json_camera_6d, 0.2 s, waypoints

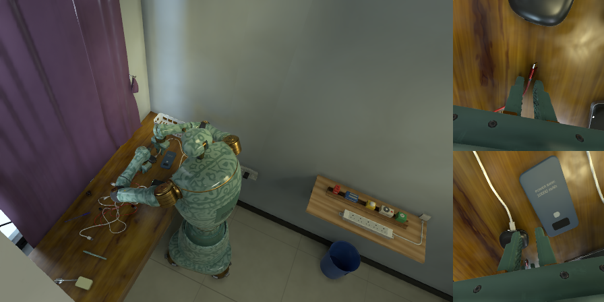R -435 7 2173, -17 65 75, 86 47 -22, 22. L -545 127 2150, -22 53 82, 81 57 -15, 16. Base. Camera 2120, 12 -59 -80
{"right": {"position": [-0.435, 0.007, 2.173], "rotation": [0.491, -0.601, 0.630, 0.855, 0.471, -0.217], "gripper": 0.022}, "left": {"position": [-0.545, 0.127, 2.150], "rotation": [0.545, -0.631, 0.552, 0.809, 0.568, -0.150], "gripper": 0.016}, "base": [0.000, 0.000, 0.000]}

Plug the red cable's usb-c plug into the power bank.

{"right": {"position": [-0.435, 0.007, 2.173], "rotation": [0.491, -0.601, 0.630, 0.855, 0.471, -0.217], "gripper": 0.022}, "left": {"position": [-0.545, 0.126, 2.150], "rotation": [0.545, -0.631, 0.552, 0.809, 0.568, -0.149], "gripper": 0.011}, "base": [0.000, 0.000, 0.000]}
